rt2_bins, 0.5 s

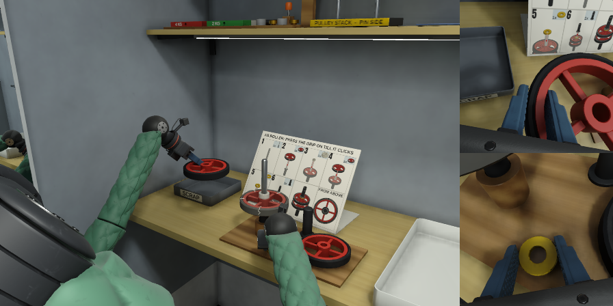R 862 36 26, 53 48 -70, 67 -74 0, 44. L 886 403 214, 69 -21 -69, -29 -96 0, 21. Base. Camera 11 -597 680, 68 66 -31, 69 -72 -2

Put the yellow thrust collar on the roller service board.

0 128 128 128 128 128 128 176 126 133 116 128 128 131 253 128 128 128
